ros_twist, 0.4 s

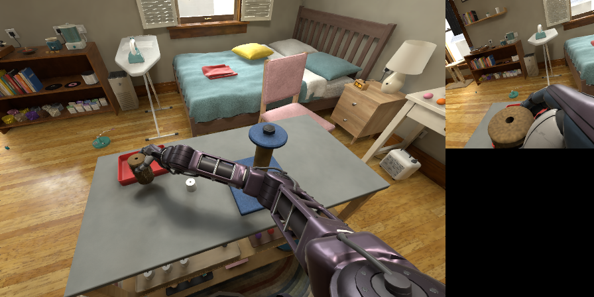R 573 108 944, 10 82 -56, 99 -12 0, 48, tips 13 9 105, 18 70 106, 3 69 105, -11 67 102, -23 67 91. Base. Camera 107 -28 1394, 68 -23 -70, -33 -95 -1

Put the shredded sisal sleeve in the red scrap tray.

twist: {linear: {x: 0.217, y: -0.060, z: -0.010}, angular: {x: 0.00, y: 0.00, z: -0.30}}
gripper: {position: 0.033}
thumb: {thumb_x: 0.000, thumb_y: 0.000, thumb_z: 0.000}
index: {index_x: 0.000, index_y: 0.000, index_z: 0.000}
middle: {middle_x: 0.000, middle_y: 0.000, middle_z: 0.000}
ring: {ring_x: 0.000, ring_y: 0.000, ring_z: 0.000}
little: {little_x: 0.000, little_y: 0.000, little_z: 0.000}
cmd_vel: {linear: {x: 0.000, y: 0.000}, angular: {z: 0.000}}
